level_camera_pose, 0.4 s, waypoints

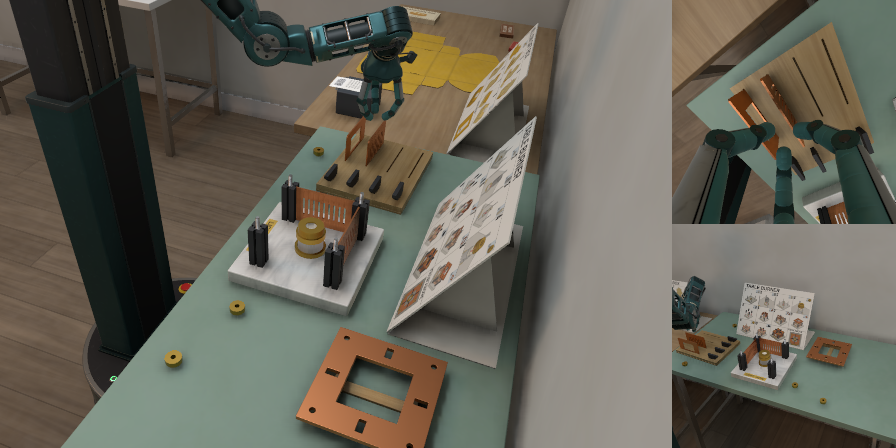R 133 630 1239, 0 100 0, 12 0 -99, 25, tips 0 -21 153, 18 10 152, -18 11 153. Base. Camera 768, 3 62 78, 100 -5 0
R533658560500600500512500401025t500500500i500500500m500500500 B500500500

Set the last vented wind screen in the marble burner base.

R534672561500600500513500401026
